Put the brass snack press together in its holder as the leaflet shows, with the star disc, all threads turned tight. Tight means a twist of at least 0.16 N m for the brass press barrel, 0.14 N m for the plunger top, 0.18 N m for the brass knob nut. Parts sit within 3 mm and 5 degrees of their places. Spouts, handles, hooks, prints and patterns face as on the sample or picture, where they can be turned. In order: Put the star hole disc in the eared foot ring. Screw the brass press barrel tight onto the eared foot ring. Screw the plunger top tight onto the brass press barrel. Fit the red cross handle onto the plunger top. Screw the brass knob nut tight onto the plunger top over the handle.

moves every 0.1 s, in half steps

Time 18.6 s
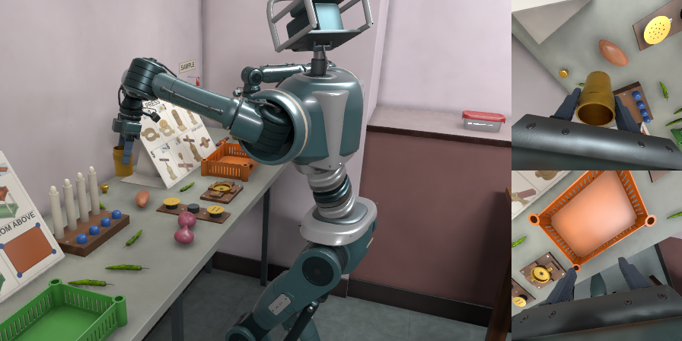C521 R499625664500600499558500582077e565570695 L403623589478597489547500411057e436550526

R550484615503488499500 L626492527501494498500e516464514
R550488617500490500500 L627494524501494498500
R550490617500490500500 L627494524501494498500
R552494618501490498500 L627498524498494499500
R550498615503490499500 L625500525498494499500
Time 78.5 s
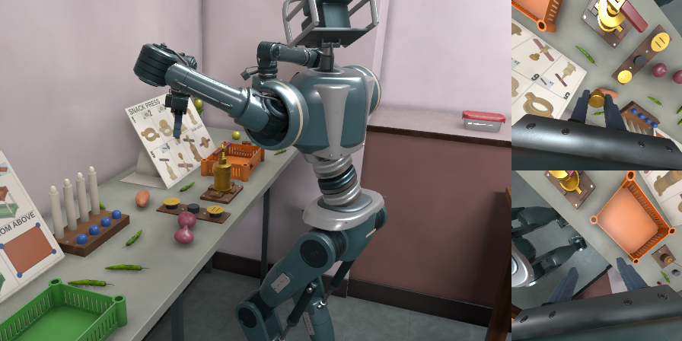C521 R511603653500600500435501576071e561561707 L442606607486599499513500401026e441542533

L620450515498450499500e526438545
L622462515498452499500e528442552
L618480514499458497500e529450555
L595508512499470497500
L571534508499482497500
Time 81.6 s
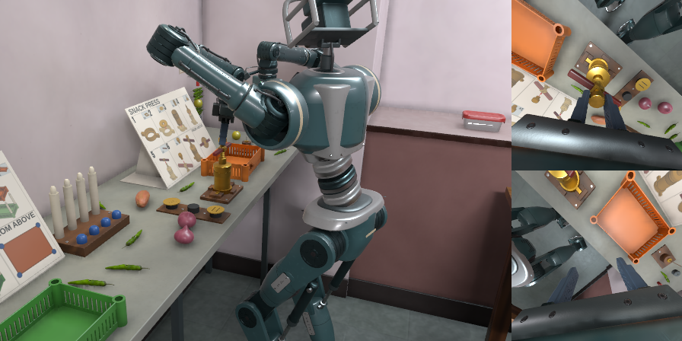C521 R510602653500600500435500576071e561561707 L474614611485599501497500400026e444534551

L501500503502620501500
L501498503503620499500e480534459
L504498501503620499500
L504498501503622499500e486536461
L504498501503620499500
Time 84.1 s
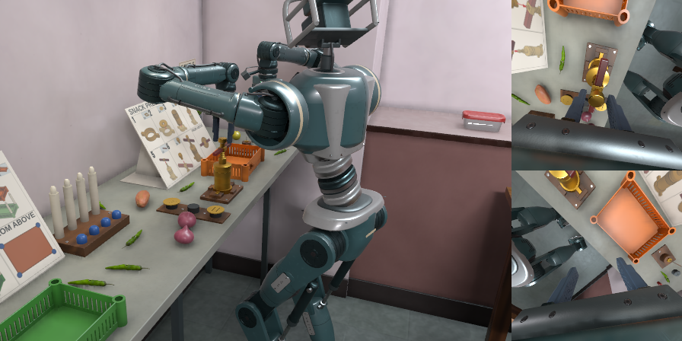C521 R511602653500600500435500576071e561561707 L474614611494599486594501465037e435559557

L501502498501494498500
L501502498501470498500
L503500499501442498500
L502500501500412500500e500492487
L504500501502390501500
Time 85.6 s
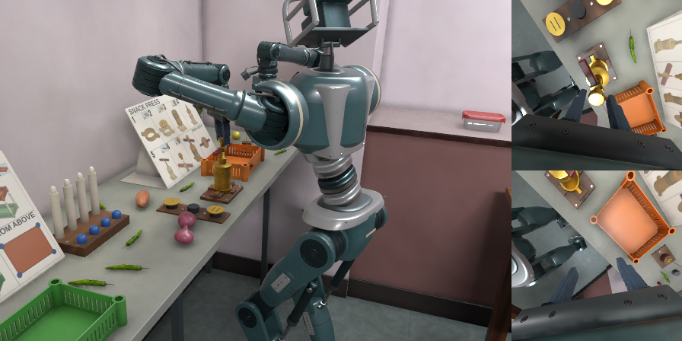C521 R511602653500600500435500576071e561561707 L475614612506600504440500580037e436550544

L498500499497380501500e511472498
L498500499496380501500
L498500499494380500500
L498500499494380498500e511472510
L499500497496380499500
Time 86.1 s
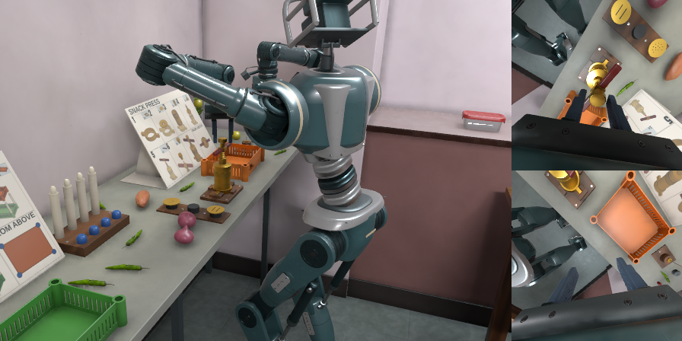C521 R510602653500600500435501576071e561561707 L475614612500600504402500482037e439543545

L499500497496380499500
L499500497496380499500e514474509
L498500499497382497500
L500500500497380497500e515472505
L501500498498384495500
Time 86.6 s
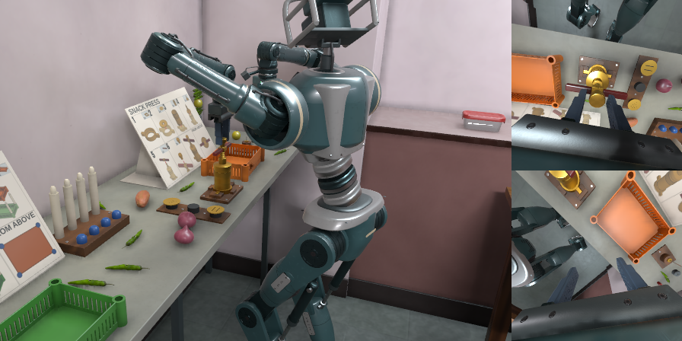C521 R511603653500600500435501576071e561561707 L474614611498600501471500404037e443536547

L501498498499400497500
L500498500499422497478e513480500
L500500500501456498500
hold
hold
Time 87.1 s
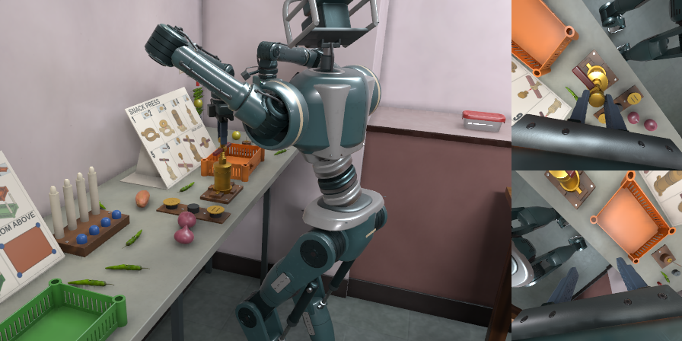C521 R511603653500600500435500576071e561561707 L474614611500600500528500404027e445533547

hold
hold
L500502500500530500500
L500502500500562500500
L500502500500590500500
L500502500502608501500e485524499
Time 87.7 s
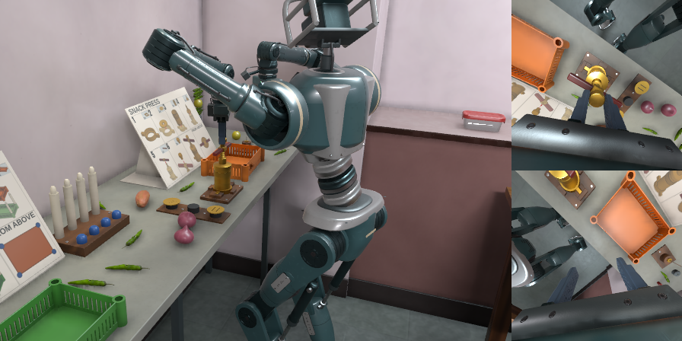C521 R511603653500600500435500576071e561561707 L474614611500600500490500401026e443536547

L500502500502620501500
L500502500502620501500e487524500
L500502500503620499500
L500502500503620499500
L502502501503620499500e490524499
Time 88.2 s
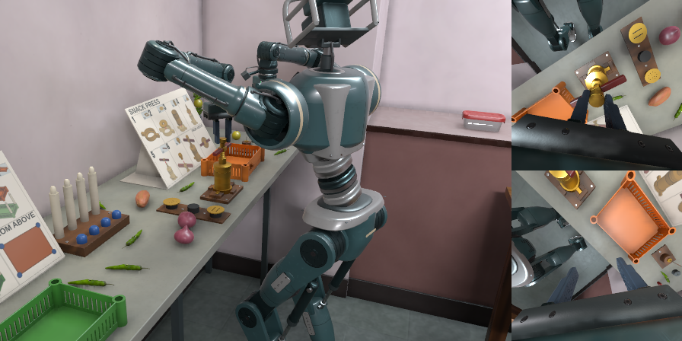C521 R511603653500600500435500576071e561561707 L474614611500600500407500464026e439543547

L502502501502620501500
L500502500502620501500e492520499
L500502500501620498500
L500502500500618500500
L500502500502618501500e494518500
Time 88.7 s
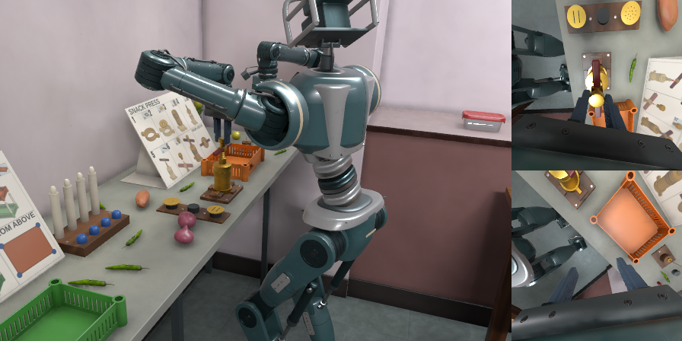C521 R511602653500600500435500576071e561561707 L474614611500600500425500566026e437549547

L500502500503620499500
L500502500502620501500
L500502500502620501500e495516502
L500502500502622501500
L502502501502620501500
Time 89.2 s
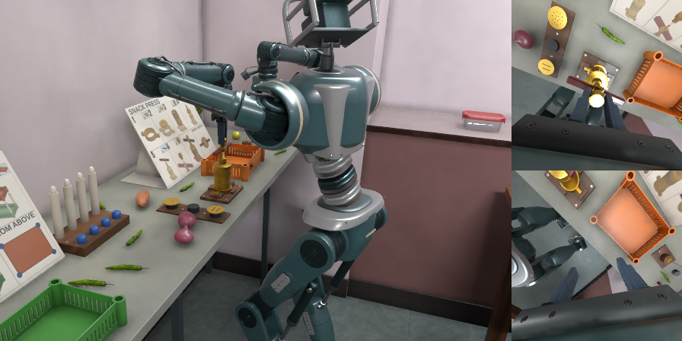C521 R511602653500600500435500576071e561561707 L474614611500600499525501597026e435553548

L500502500504618499500e496518499
L502502501503620499500
L502502501503620499500e496516499
L502502501503620499500
L502500501503616499500e496516499
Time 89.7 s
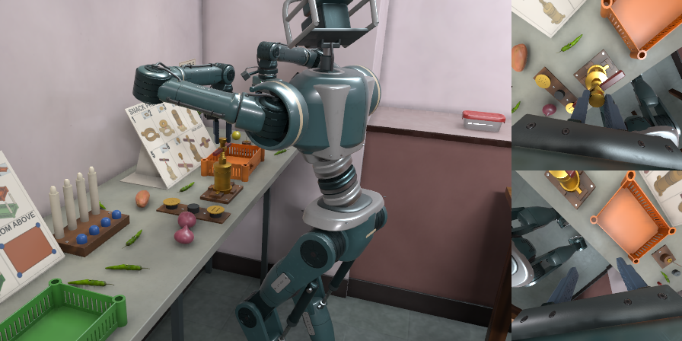C521 R511603653500600500435501576071e561561707 L474614611499600500597501522026e434558548

L502500501503600499500
L502500501501578498510
L502500501501544498500
L500500500501516498500
hold
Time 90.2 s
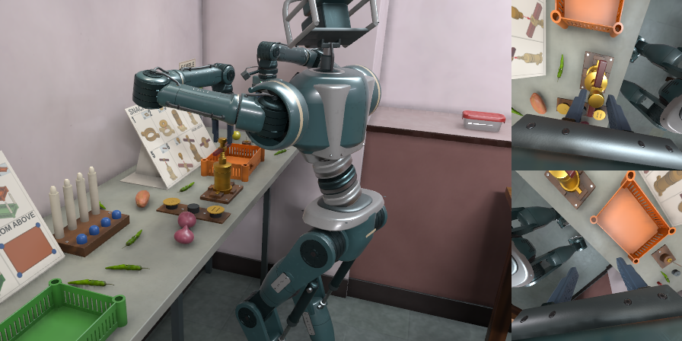C521 R511603653500600500435500576071e561561707 L475614611500600500594500465036e434560548

L500500500500496500500
L500500500500470500500e503490499
L500500500500440500500
L500500500498412499500
L500500500498392499500e503486499
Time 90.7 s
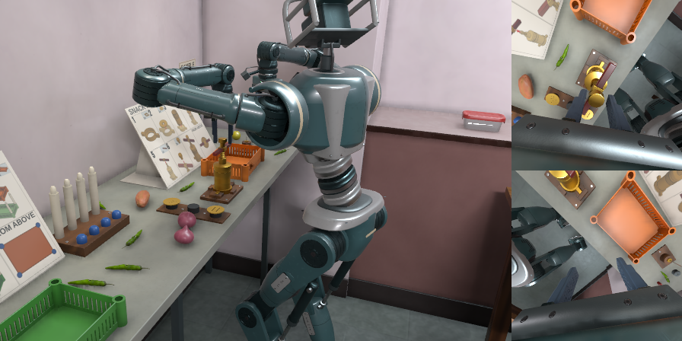C521 R511603653500600500435501576071e561561707 L475614611500600500600500504036e434559548

L500500500498382499500
L500500500498380499500e505480498
L500500500498382499500
L500500500498380499500
L500500500498380499500e505480498
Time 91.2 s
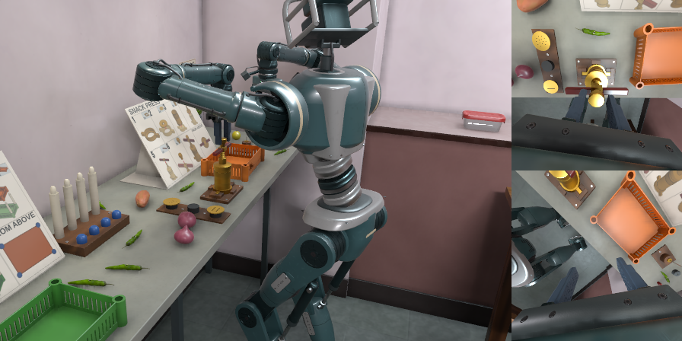C521 R511603653500600500435501576071e561561707 L475614611500600500543500590036e435555547

L500500500498380499500
L500500500497380501500
L500500500497380501500e506480500
L500500500498380499500
L500500500500380500500
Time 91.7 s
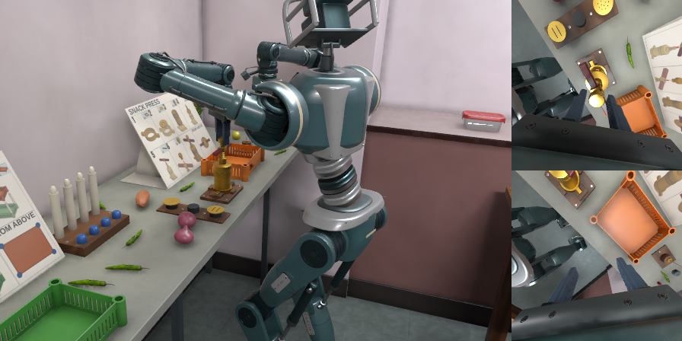C521 R511603653500600500435501576071e561561707 L475614611500600500439500579036e437549547

L500500500498382499500e507478498
L500500500498382499500
L500500500498380499500
L500500500498380499500e509476499
L500500500500380500500
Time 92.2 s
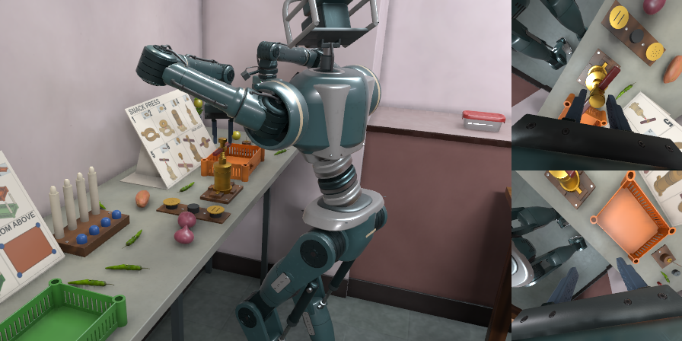C521 R510602653500600500435500576071e561561707 L475614611500600500402500482036e439544547

L500500500500380500500
L500500500498380499500e513476500
L500500500498380499500
L500498500498382499500e516472502
L500500500498384499500
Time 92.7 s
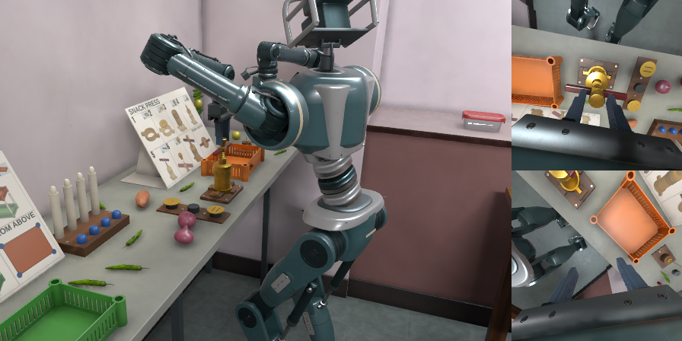C521 R511603653500600500435501576071e561561707 L475614611500600500471500404036e442537547

L498500499500400500500
L500500500500422500479
L500500500500456500500e508486501
L500500500500484500500
hold
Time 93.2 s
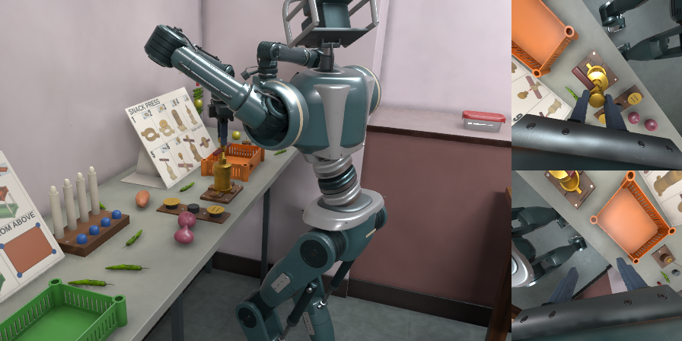C521 R511602653500600500435500576071e561561707 L475614611500600500528500404027e445533547

hold
hold
L500500500500530500500
L500500500500562500500
L500500500500590500500e487520500
L500502500502608501500
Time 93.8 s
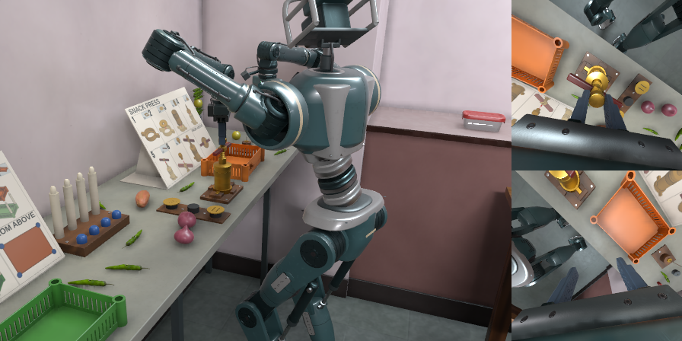C521 R510603653500600500435500576071e561561707 L474614611500600500489500401026e443536547

L500502500502618501500e486526497
L500502500502620501500
L500502500503620499500e488524498
L500502500503620499500
L502502501503620499500
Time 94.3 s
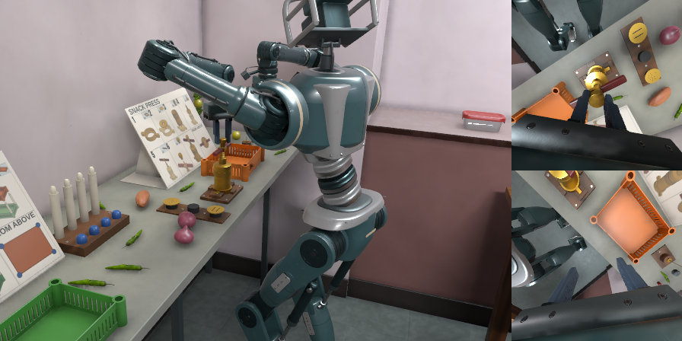C521 R511602653500600500435500576071e561561707 L474614611500600500407500463026e439542547

L502500501501620498500e490524499
L500500500501620498500
L502500501503620499500e492520499
L502500501503618499500
L500500500502620501500
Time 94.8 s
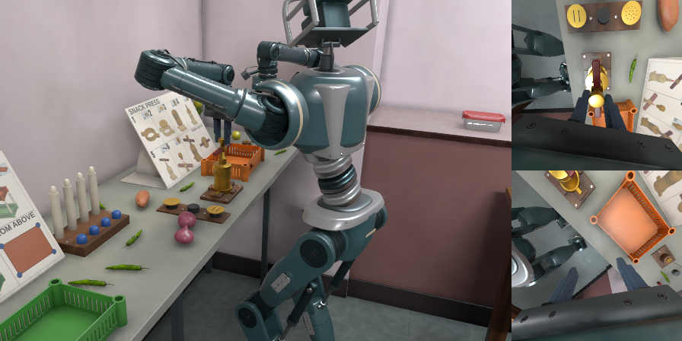C521 R510602653500600500435500576071e561560707 L474614611500600500425500566026e437548547

L500500500502620501500e496518501
L500500500502620501500
L502500501502620501500
L500500500502620501500e494518500
L500500500503620499500
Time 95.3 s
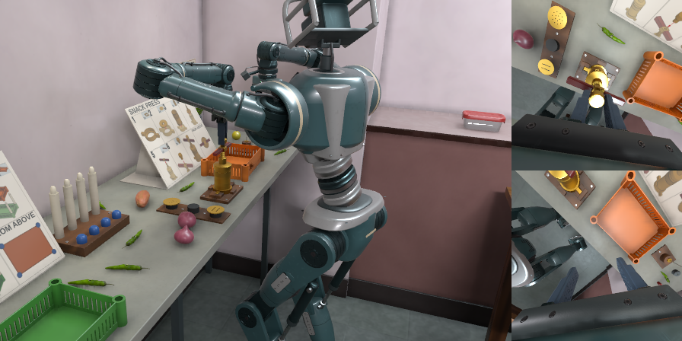C521 R510602653500600500435501576071e561561707 L474614611500600499525501597026e435554548

L502500501503620499500e496512499
L502500501504620499500
L502500501504620499500
L502500501503620499500e496516499
L502500501501616498500
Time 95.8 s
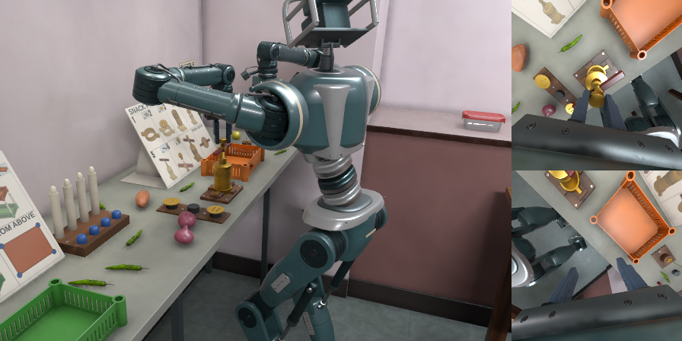C521 R510603653500600500435501576071e561561707 L474615611499600500597501522026e434558548

L502500501501600498500
L500500500501578498510e497510497
L502500501501544498500
L502500501501516498500
L500500500
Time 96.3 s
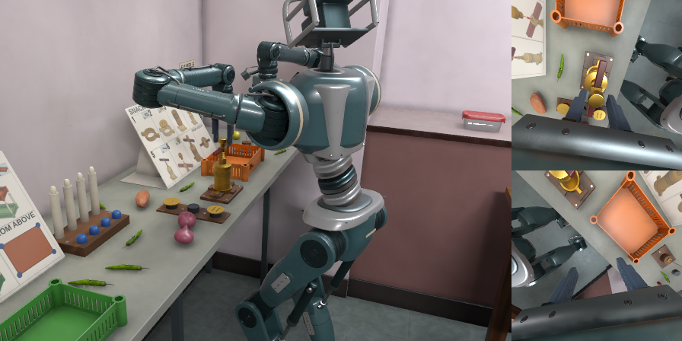C521 R511602653500600500435500576071e561561707 L475614611500600500594500465036e434560548

L498500499500494500500
L500500500500470500500
L500500500500442500500
L500500500498412499500e503486499
L500500500498390499500
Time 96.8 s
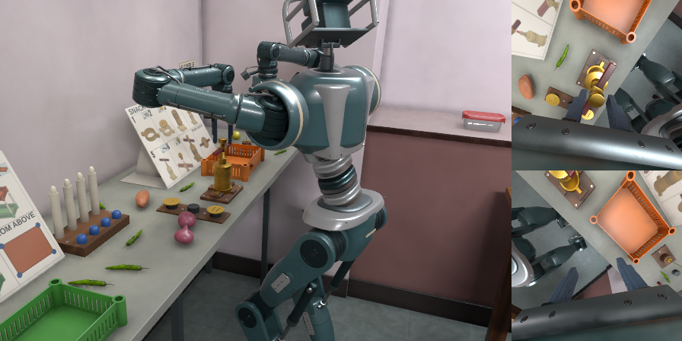C521 R510602653500600500435500576071e561561707 L474615611500600500600500503036e434559548

L500500500498382499500
L500500500498382499500e505482498
L500500500500380500500
L500500500499380502500
L500500500498380499500e504482499
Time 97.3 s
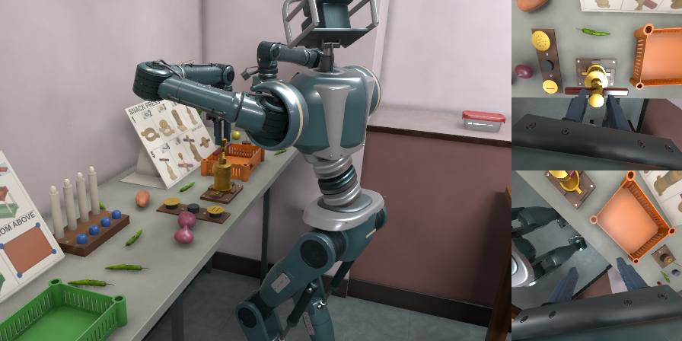C521 R511603653500600500435501576071e561561707 L474615611500600500543500590036e435555547

L500500500498382499500
L500498500498380499500e507478498
L500500500498380499500
L500500500498382499500
L500500500498382499500e506480500
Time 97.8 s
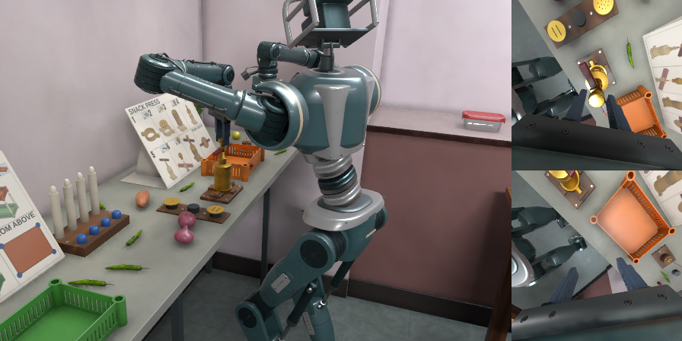C521 R511603653500600500435501576071e561561707 L474614611500600500439500579036e437550547

L500500500498382499500
L500500500498380499500e509476499
L500500500498380499500
L500500500500380500500
L500500500498380499500e511476500
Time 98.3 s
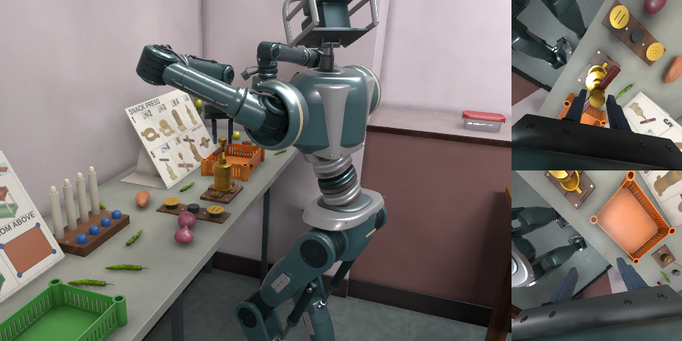C521 R511603653500600500435501576071e561561707 L475615611500600500402500482036e439544547

L500500500498382499500
L500500500498382499500
L501500498498382499500e513474500
L498500499498380499500
L500500500499384502500
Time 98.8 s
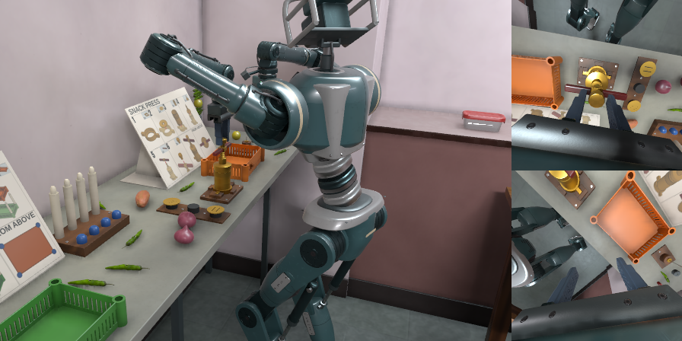C521 R511602653500600500435500576071e561561707 L474615611500600500471500404036e442537547

L500500500500400500500e515476501
L500500500498422499479
L500498500500456500500
L500498500500484500500
hold
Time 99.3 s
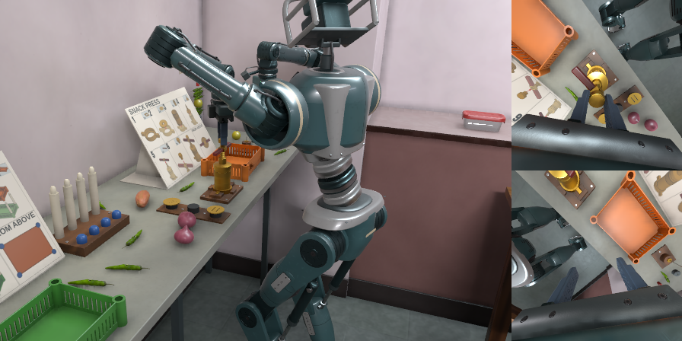C521 R510603653500600500435501576071e561561707 L474615611500600500528500404026e444533548

hold
hold
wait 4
L500498500500530500500
L500498500502562501500
L500498500502590501500e489520496
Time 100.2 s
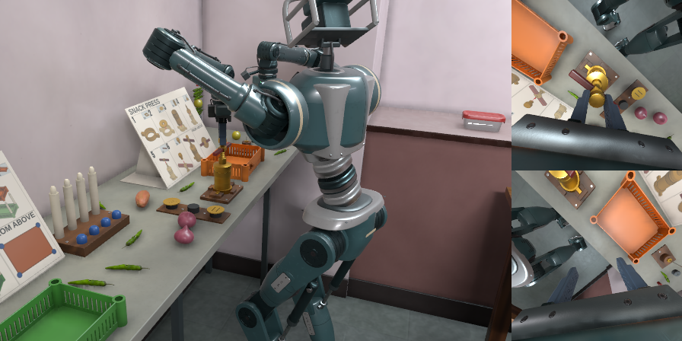C521 R510603653500600500435501576071e561561707 L474615611500600500507500400026e443535547

L502500501502608501500
L502500501502618501500e488524498
L500500500503620499500
L500500500503618499500
L502500501503620499500e490522499
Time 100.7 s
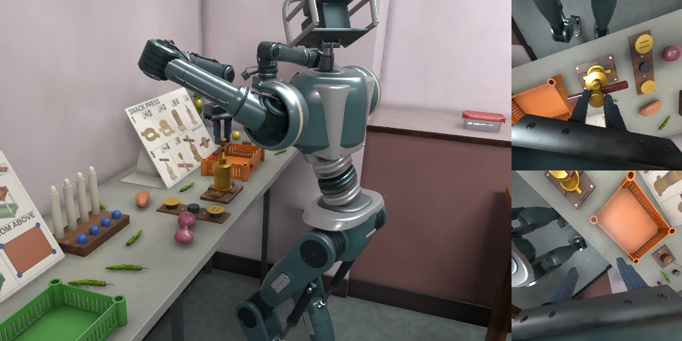C521 R511603653500600499435501576071e561561707 L474615611500600500417500444026e440542547

L502500501501620498500
L502498501501620498500
L502498501501618498500e489522496
L502498501503620499500
L502500501503620499500e494518500
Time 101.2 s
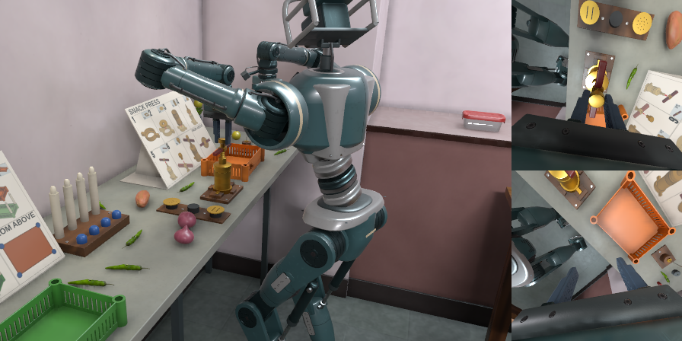C521 R510602653500600500435500576071e561561707 L474615611500600500413500549026e437548547

L500500500502620501500
L500500500502620501500
L500498500502620501500e496516501
L500498500502618501500
L502498501502618501500
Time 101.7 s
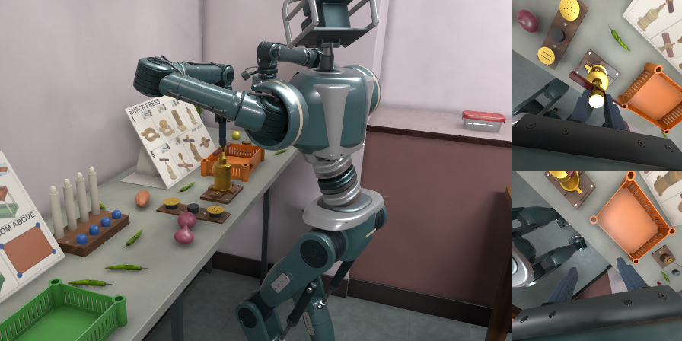C521 R511603653500600500435501576071e561561707 L474615611500600499503501600026e436553548

L502498501504620499500e496516499
L501500503504620499500
L502498501503620499500e496514499
L502498501503620499500
L500498500503620499500e497514497
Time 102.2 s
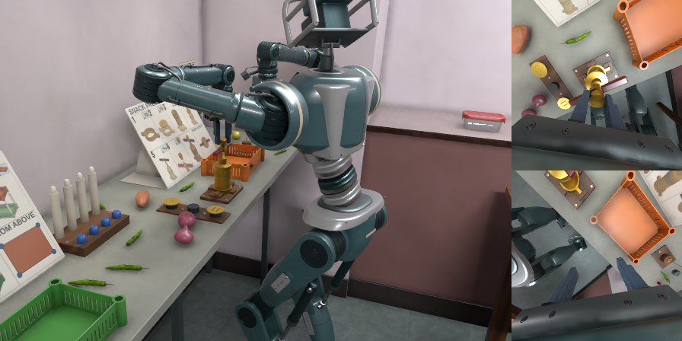C521 R510603653500600500435501576071e561561707 L474615611499600500590501543026e434557548

L502498501503616499500
L502498501503600499500
L502498501501578498511
L500498500500544500500
hold
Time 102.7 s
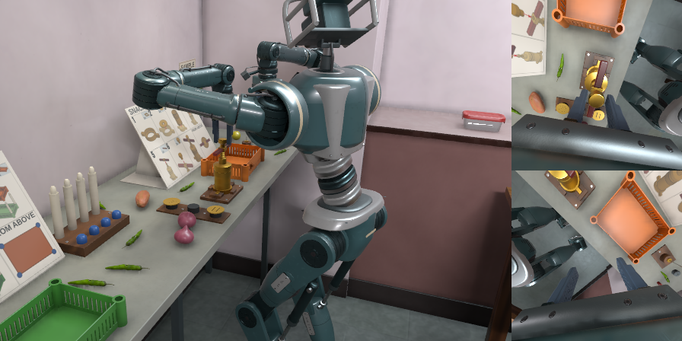C521 R510602653500600500435500576071e561561707 L475614611500600500594500466037e434561548

hold
L500500500501494498500e501494496
L500500500501470498500e504488499
L500500500498442499500
L500500500498412499500
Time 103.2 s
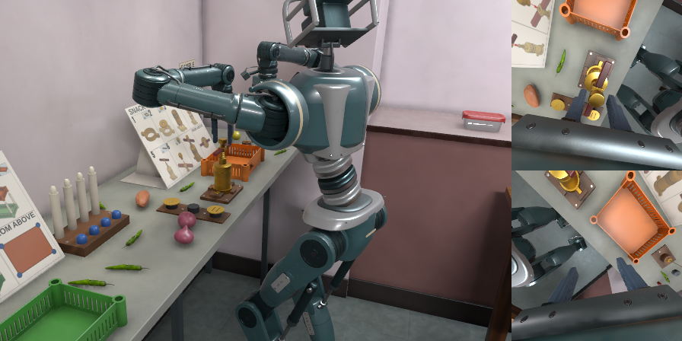C521 R511602653500600500435500576071e561561707 L475614611500600500599500486037e434559548

L500500500498392499500
L500500500498384499500e504482499
L500500500498380499500
L500500500500380500500
L501500498498380499500e505482498
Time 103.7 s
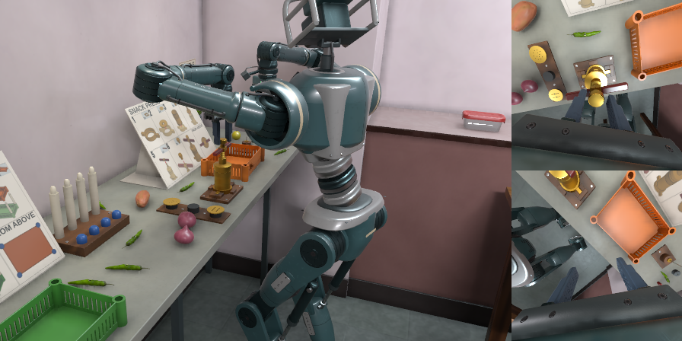C521 R511603653500600500435500576071e561561707 L475614611500600500561500579037e435556547

L500500500498382499500
L500500500498380499500
L500500500498380499500e507480498
L500500500498380499500
L500500500498380499500
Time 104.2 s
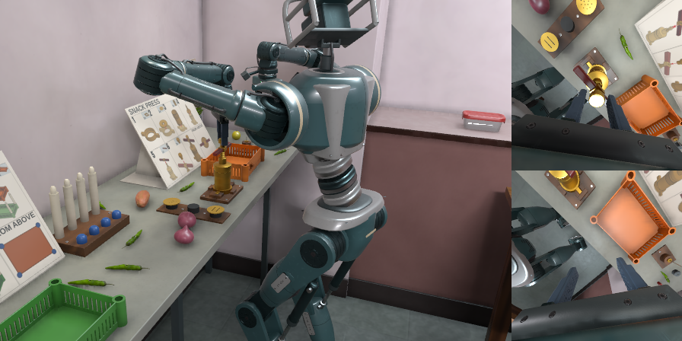C521 R511603653500600499435501576071e561561707 L475615611500600500458500591037e436551547

L500500500498380499500e506480500
L500500500498380499500
L500500500498380499500
L500500500498380499500e510478501
L500500500498380499500
